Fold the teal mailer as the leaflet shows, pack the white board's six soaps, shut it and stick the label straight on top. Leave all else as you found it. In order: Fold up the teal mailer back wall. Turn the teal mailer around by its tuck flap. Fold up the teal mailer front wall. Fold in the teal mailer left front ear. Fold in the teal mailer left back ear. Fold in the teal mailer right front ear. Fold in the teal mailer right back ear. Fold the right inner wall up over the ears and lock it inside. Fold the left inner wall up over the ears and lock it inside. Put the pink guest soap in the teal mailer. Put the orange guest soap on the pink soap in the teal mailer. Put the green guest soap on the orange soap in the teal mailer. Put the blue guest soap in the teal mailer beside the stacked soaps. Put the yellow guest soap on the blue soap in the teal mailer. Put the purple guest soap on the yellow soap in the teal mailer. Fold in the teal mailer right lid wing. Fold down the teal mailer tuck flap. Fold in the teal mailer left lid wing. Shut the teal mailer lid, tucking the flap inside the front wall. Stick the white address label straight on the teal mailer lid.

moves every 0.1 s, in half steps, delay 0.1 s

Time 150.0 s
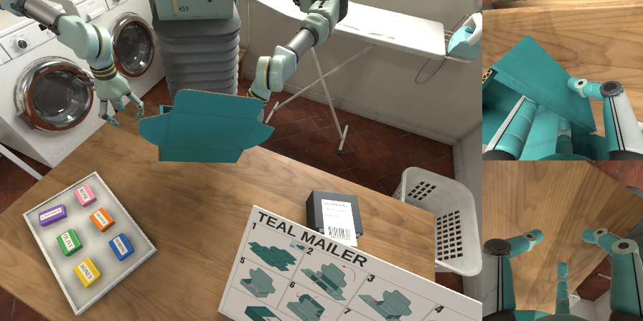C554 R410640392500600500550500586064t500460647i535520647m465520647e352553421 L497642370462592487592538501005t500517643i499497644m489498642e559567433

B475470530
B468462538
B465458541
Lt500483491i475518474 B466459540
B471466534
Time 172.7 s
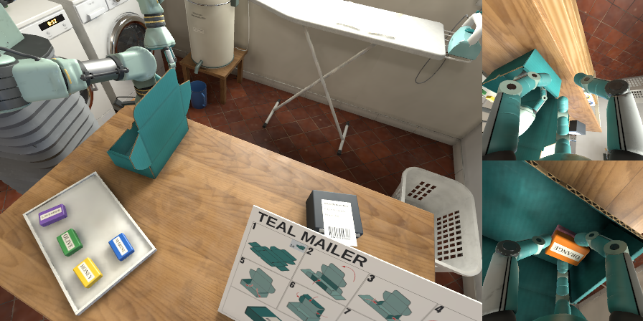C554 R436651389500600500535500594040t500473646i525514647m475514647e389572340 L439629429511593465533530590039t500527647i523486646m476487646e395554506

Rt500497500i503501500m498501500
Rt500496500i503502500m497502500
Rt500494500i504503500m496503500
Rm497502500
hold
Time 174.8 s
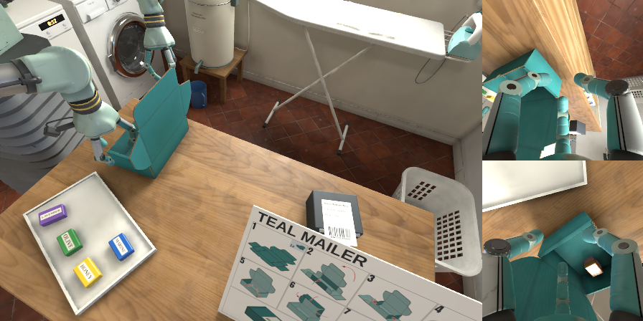C554 R416630343500600500491500600064t500460646i535520647m465520647e363553295 L439629429511593465533530589039t500527647i523486646m476487646e395554506

R444516350500464500500
R446520351500460500500
R448526352500456500500
R448534356499450502500
R453544377497440501500
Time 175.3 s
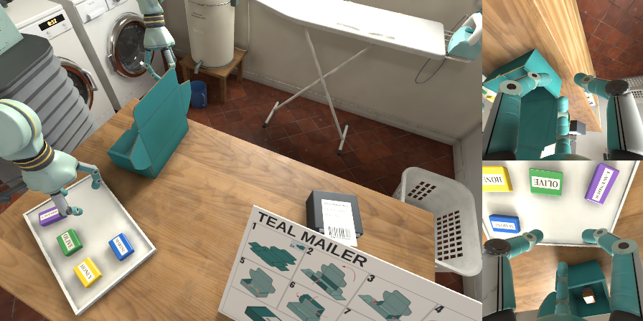C554 R403635310500600501462500593064t500460646i535520647m465520647e341558277 L439629429511593465533530590039t500527647i523486646m476487646e395554506

R462548406498436499500
R475534446498452499500
R487516476
hold
hold
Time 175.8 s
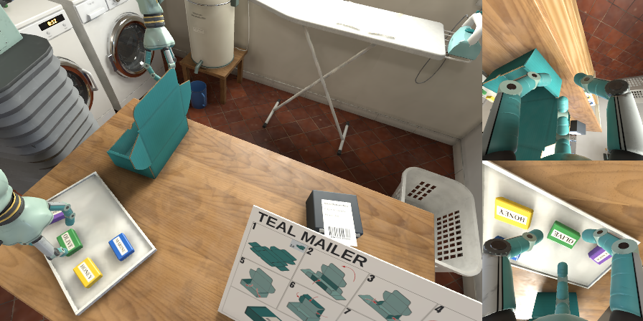C554 R397643294500600500433500574064t500460646i535520647m465520647e333562273 L439629428511593465533530590039t500527647i523486646m476487646e395554506

hold
hold
hold
R498496504
R500496504
hold
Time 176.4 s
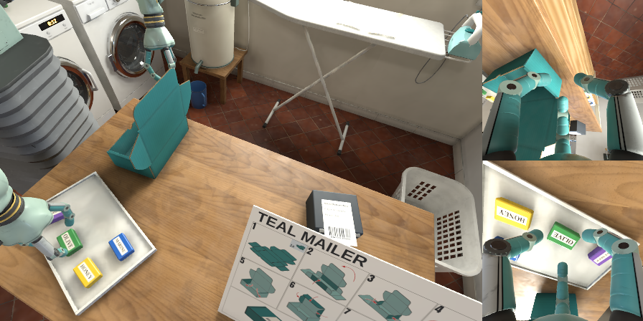C554 R397643294500600500433500575064t500460646i535520647m465520647e333561273 L439629429511593465533530590039t500527647i523486646m476487646e395554506

hold
hold
R499518502
R500536504
R500548504
R501542503
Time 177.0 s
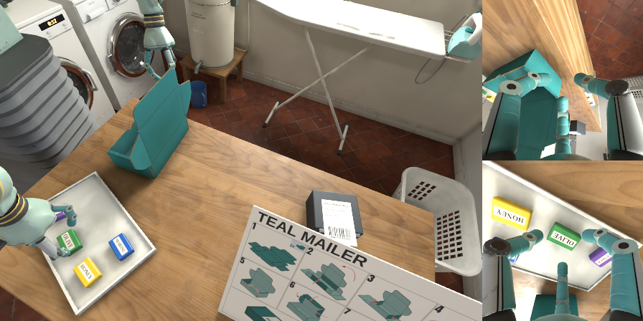C554 R398647295500600500433500575064t500460646i535520647m465520647e335564273 L439629429511593465533530590039t500527647i523486646m476487646e395554506

R499538502
R499532502t500504500i496498500m504498500
R496520503t500505500m505497500
Ri496498500
Rt500505500i496498500m505497500
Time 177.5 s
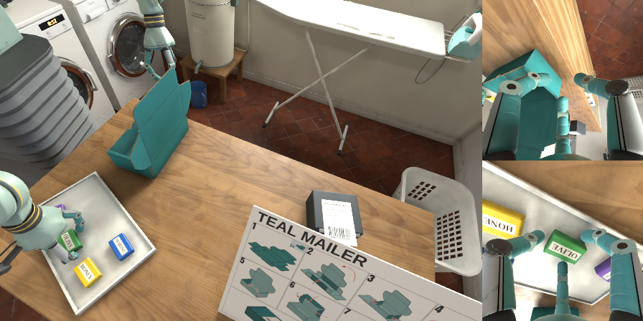C554 R398655295500600500433500575058t500463646i532519647m468519647e336567273 L439629429511593465533530590039t500527647i523486646m476487646e395554506

Rt500505500i496498500m505497500
R499498502t500505500i496498500m505497500
Rt500505500i496497500m505497500
Rt500505500i496497500m505497500
Rt500499500i499499500m501500500
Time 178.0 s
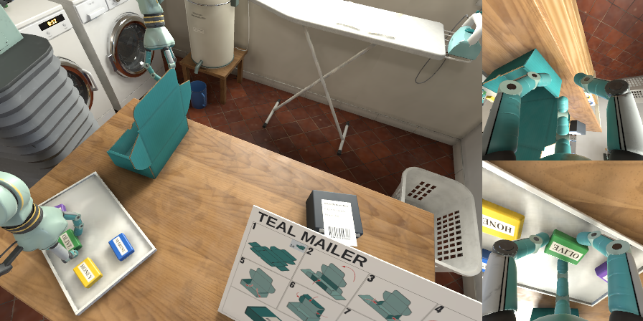C554 R398655295500600500433500575044t500471647i527515647m475515647e336567273 L439629429511593465533530590039t500527647i523486646m476487646e395554506

Rt500504498i494497498m507496497
Rt500510496i487494495m513493494
Rt500514495i483491493m517490492
R497494501
R497478501
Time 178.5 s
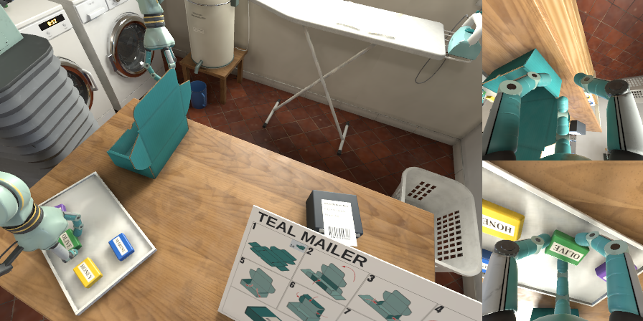C554 R398655295500600500433500575040t500473646i525514646m476513646e336567273 L439629429511593465533530590039t500527647i523486646m476487646e395554506

R497458505500504500500t500511496
R496434531500520500500
R498418564500538500500
R509416600500550500500
R523424625500552500500
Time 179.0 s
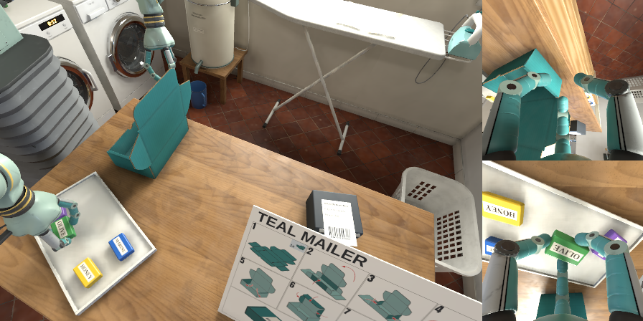C554 R398644301501600500445500583039t500473646i525514646m476513646e335563274 L439629428511593465533530590039t500527647i523486646m476487646e395554506

R538440641500548500500
R547452645499544502500
R552464648501540503500
R557470648502538501500
R559476649501536498500e603490604
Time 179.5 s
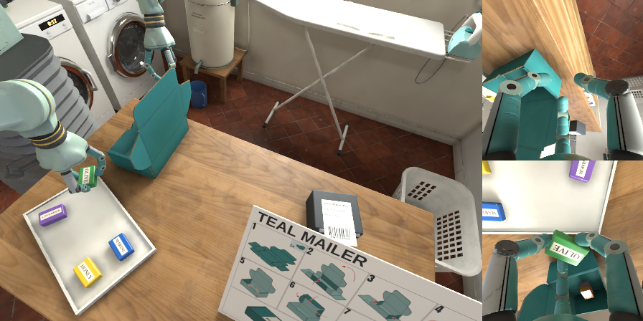C554 R409632335500600500480500598039t500473646i525514646m476513646e358556289 L439629429511593465533530590039t500527647i523486646m476487646e395554506

R560482645501534498500e599494613
R562486646501534498500
R565492645501534498500
R565498645501536498500
R567504642501538498500
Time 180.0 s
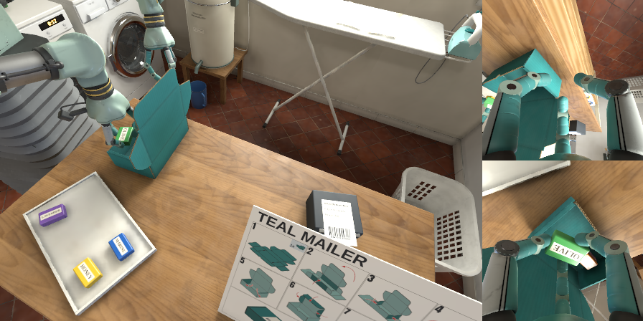C554 R425629367500600499506501600039t500473646i525514646m476513646e378556316 L439629429511593465533530590039t500527647i523486646m476487646e395554506

R561518630501546498500
R555528611501550498500
R534524572501538498500
R515512532
hold
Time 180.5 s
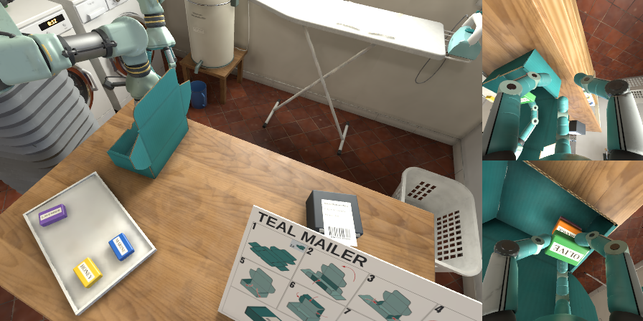C554 R436634389500600499535501594039t500473646i525514646m476513646e387562338 L439629429511593465533530590039t500527647i523486646m476487646e395554506

L495496496500500500500
Ri484492493m517492493
hold
hold
hold
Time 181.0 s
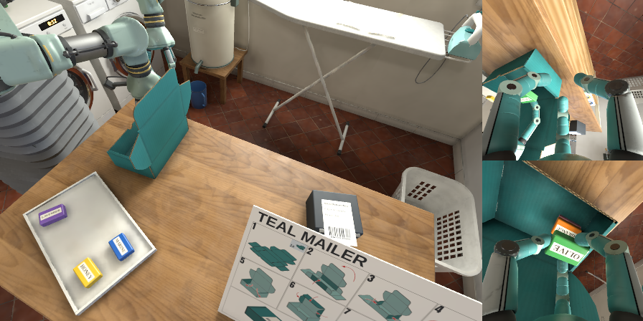C554 R436634389500600500535500594039t500473646i525514646m476513646e387562338 L439629429511593465533530589039t500527647i523486646m476487646e395554506

R498498495
hold
hold
hold
hold
R496520503
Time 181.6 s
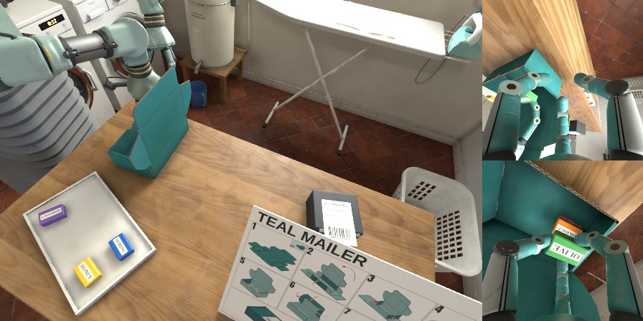C554 R436634388500600500535500594039t500473646i525514646m476513646e387563338 L439629429511593465533530589039t500527647i523486646m476487646e395554506

R496542505
R497556505
R499550502
R497540501
R496530500t500508497i487495495m513494495
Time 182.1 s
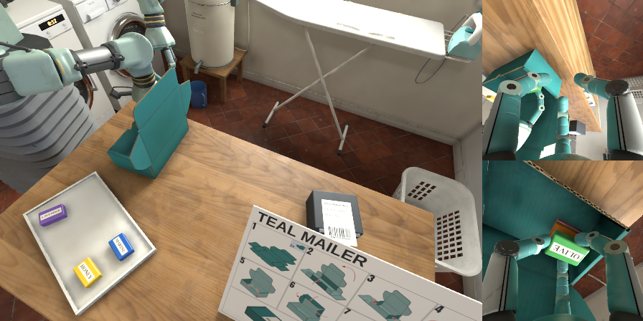C554 R436645389500600500535500594039t500473646i525514646m476513646e388569339 L439629429510593465533530589039t500527647i523486646m476487646e395554506

R496516500t500503499i496498499m504498499
R498506499t500499500i501500500m499500500
Rt500498500i502501500m498501500
Rt500497500i502501500m498501500
Rt500496500i503502500m497502500
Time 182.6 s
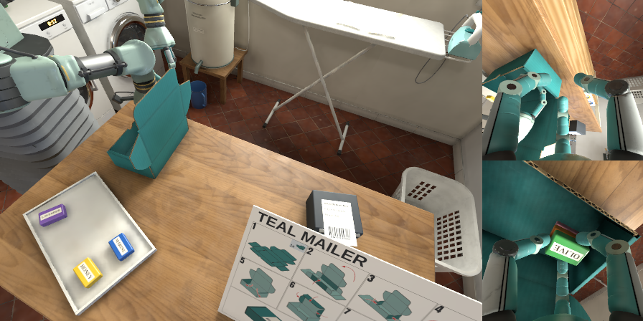C554 R436647389500600500535500594045t500470646i527515646m474515647e389571339 L439629429511593465533530589039t500527647i523486646m476487646e395554506

Rt500495500i503502500m496503500
hold
Rt500498501
Rt500499501
R496492498
R496462498
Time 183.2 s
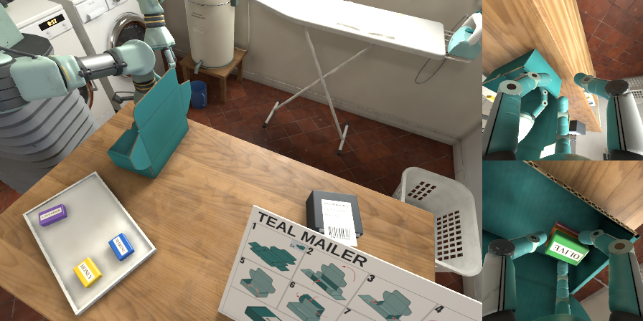C554 R436647390500600500535500594054t500465647i530517646m470517647e389571339 L439629429511593465533530589039t500527647i523486646m476487646e395554506

R492430494500496500500t500496500i503502500m497502500
R472412475500474500500t500495500i505503500m495503500
R447414449500450500500
R435422410500432500500
R435432377502424501500
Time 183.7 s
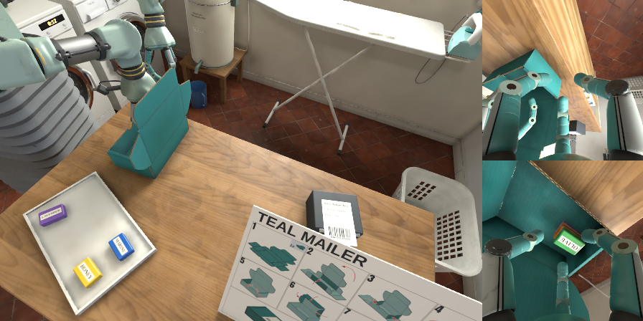C554 R429631382501600500512500599064t500460647i535520646m465520647e384558329 L439629429511593465533530589039t500527647i523486646m476487646e395554506

R448448352501428503500
R462464341499434502500
R475478337499442502500
R485490335499448502500
R494502335499454502500
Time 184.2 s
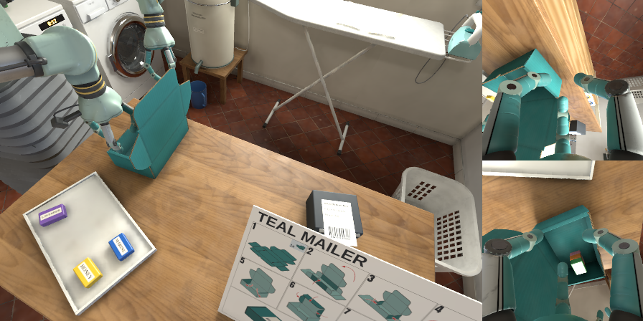C554 R421623348500600500463500593064t500460647i535520646m465520647e368552302 L439629429511593465533530589039t500527647i523486646m476487646e395554506

R501512334499458502500
R509524335500464500500
R517532337498466499500
R524546342498470499500
R530556352498472499500
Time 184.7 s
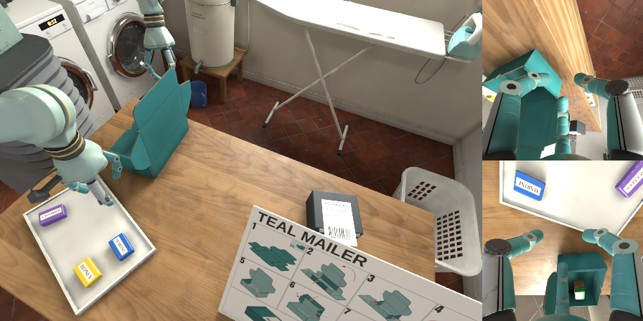C554 R423629312500600501438500579064t500460647i535520646m465520647e357557289 L439629429511593465533530590039t500527647i523486646m476487646e395554506

R535572374498478499500
R538576403498484499500
R528556442
hold
hold
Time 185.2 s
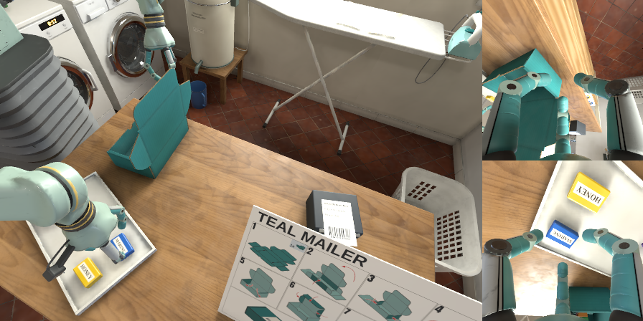C554 R430643291499600500430499572064t500460647i535520646m465520647e361567290 L439629428510593465533530590039t500527647i523486646m476487646e395554506

hold
hold
hold
hold
R498498504
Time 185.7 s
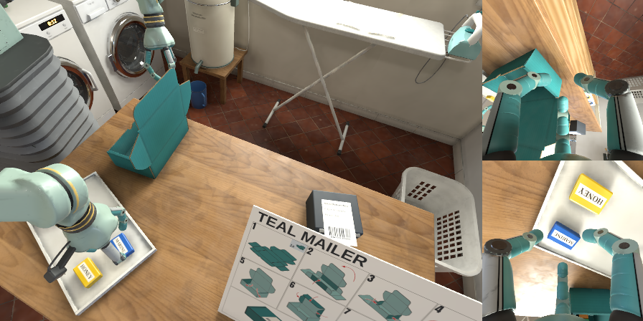C554 R430643292500600500430500572064t500460647i535520646m465520647e361567290 L439629429511593465533530590039t500527647i523486646m476487646e395554506

R500498504
hold
R498496504
hold
hold
hold
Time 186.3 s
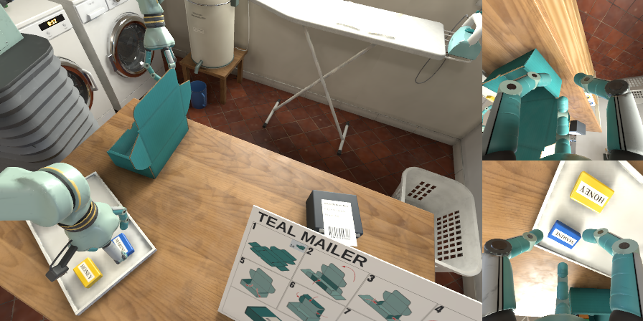C554 R430643292500600500430500572064t500460647i535520646m465520647e361567290 L439629429511593465533530590039t500527647i523486646m476487646e395554506

R497518501500502500500
R498538504500506500500
R498550504500506500500
R498544504
R497538501
R496530500t500505500i497498500m504498500
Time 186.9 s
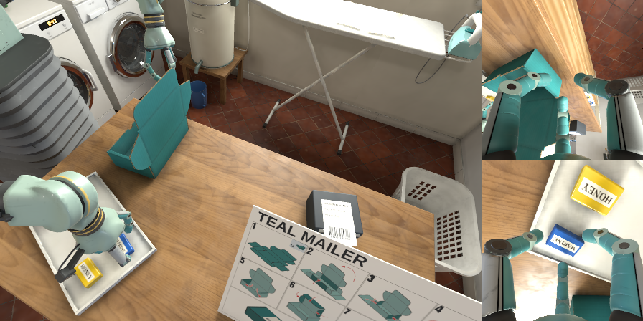C554 R430651293500600500432500574064t500460647i535520646m465520647e362572291 L439629429511593465533530590039t500527647i523486646m476487646e395554506

R496520500i496498500m504497500
Rt500506500i496498500m504497500
Rt500506500i496498500m505497500
R497498501500502500500t500506500i496498500m505498500
Rt500506500i496498500m505498500
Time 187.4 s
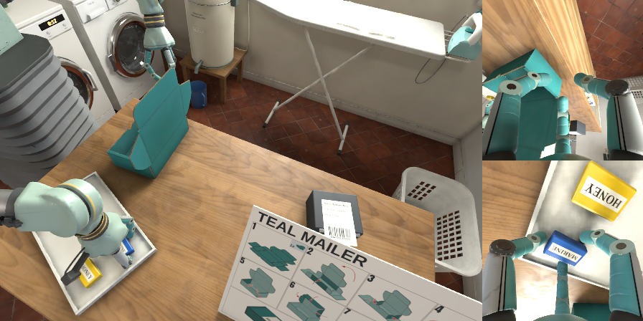C554 R430655292500600500432500574051t500468647i530518646m470517647e362574291 L439629429511593465533530590039t500527647i523486646m476487646e395554506

Rt500506500i496498500m505497500
Rt500506500i496498500m505497500
R496496503t500506500i496498500m505497500
Rt500502499i499499499m502499499
Rt500506497i493496497m508495496
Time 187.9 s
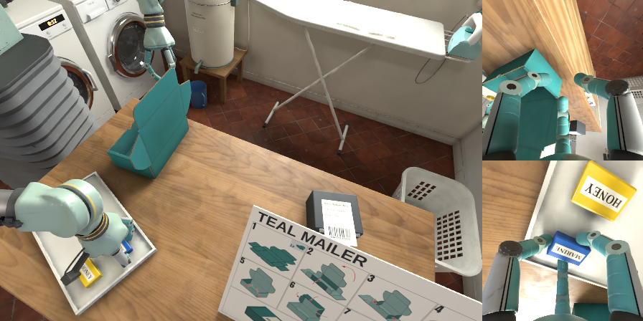C554 R430655292500600500433500574040t500475647i527516647m475515647e362574291 L439629429511593465533530590039t500527647i523486646m476487646e395554506

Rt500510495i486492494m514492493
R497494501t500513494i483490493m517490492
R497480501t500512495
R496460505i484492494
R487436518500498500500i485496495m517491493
